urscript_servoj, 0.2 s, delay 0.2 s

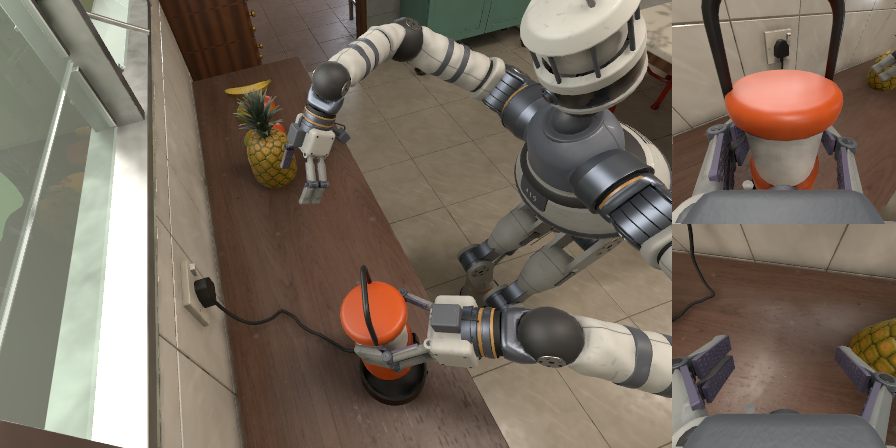R joints 148 25 71 69 -75 -70 33, 620 -133 146, 48 13 -87, 17 -98 -5, 120. L joints 155 67 62 105 -77 -27 3, 581 233 176, 77 -51 -39, -55 -83 0, 78. Torso joints 344. Camera 663 434 716, -13 -60 -79, -95 31 -8
servoj([2.5916, 0.4319, 1.2466, 1.2026, -1.3163, -1.2193, 0.5841]) # right
rq_move(0) # right
servoj([2.7026, 1.1749, 1.0866, 1.8295, -1.3431, -0.4674, 0.0459]) # left
rq_move(89) # left
set_torso([0.344])

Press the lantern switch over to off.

servoj([2.5927, 0.4324, 1.2462, 1.2048, -1.3170, -1.2193, 0.5858]) # right
servoj([2.6869, 1.2393, 1.0872, 1.8492, -1.3074, -0.4689, -0.0392]) # left
rq_move(109) # left
